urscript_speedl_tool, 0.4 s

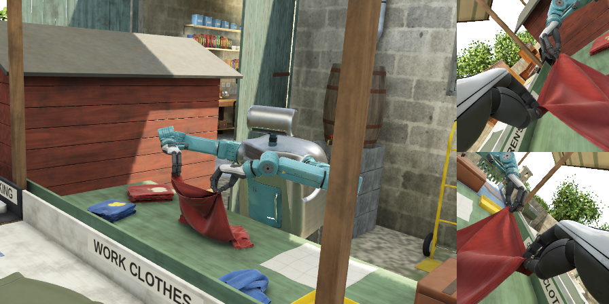R -180 479 1798, 12 89 -44, 24 -46 -86, 0, tips 16 44 122, 23 55 125, 4 53 124. L -7 480 1614, -44 89 14, 84 46 -28, 0, tips 14 -42 122, 17 -55 125, 4 -53 124. Base. Camera 718, 1 20 98, 100 -6 0

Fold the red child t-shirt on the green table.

speedl(in_tool([-0.089, -0.021, 0.151, 0.12, 0.01, 0.00]), a=5) # right
rq_move(255) # right
set_thumb([0.000, 0.000, 0.000]) # right
set_index([0.000, 0.000, 0.000]) # right
set_middle([0.000, 0.000, 0.000]) # right
speedl(in_tool([-0.088, 0.024, 0.151, -0.13, 0.00, 0.01]), a=5) # left
rq_move(255) # left
set_thumb([0.000, 0.000, 0.000]) # left
set_index([0.000, 0.000, 0.000]) # left
set_middle([0.000, 0.000, 0.000]) # left
set_base([0.000, 0.000, 0.000])
